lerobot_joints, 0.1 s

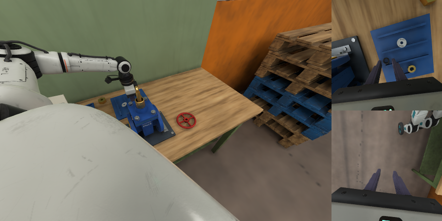R joints -8 125 1 71 126 -93 9, 382 -588 1128, 0 0 -100, 40 92 0, 45. L joints 111 86 -131 98 89 -71 -15, 372 511 829, 0 0 -100, 46 89 0, 38. Torso joints 360. Base. Head 40 49. Camera 130 50 1327, 50 43 -75, 64 -76 0
{"right_j1.pos": -8.4, "right_j2.pos": 125.2, "right_j3.pos": 0.5, "right_j4.pos": 71.1, "right_j5.pos": 125.9, "right_j6.pos": -92.8, "right_j7.pos": 8.6, "right_grip.pos": 35, "left_j1.pos": 111.4, "left_j2.pos": 85.6, "left_j3.pos": -130.5, "left_j4.pos": 98.0, "left_j5.pos": 88.7, "left_j6.pos": -70.9, "left_j7.pos": -15.3, "left_grip.pos": 30, "t1.pos": 360.3, "forward.pos": 0.0, "left.pos": 0.0, "turn_left.pos": 0.0, "pan.pos": 40.1, "tilt.pos": 48.7}

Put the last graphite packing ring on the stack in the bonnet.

{"right_j1.pos": -8.4, "right_j2.pos": 125.2, "right_j3.pos": 0.5, "right_j4.pos": 71.1, "right_j5.pos": 125.9, "right_j6.pos": -92.8, "right_j7.pos": 8.6, "right_grip.pos": 35, "left_j1.pos": 109.0, "left_j2.pos": 84.2, "left_j3.pos": -131.4, "left_j4.pos": 97.3, "left_j5.pos": 88.8, "left_j6.pos": -67.7, "left_j7.pos": -14.6, "left_grip.pos": 30, "t1.pos": 360.3, "forward.pos": 0.0, "left.pos": 0.0, "turn_left.pos": 0.0, "pan.pos": 40.1, "tilt.pos": 48.7}
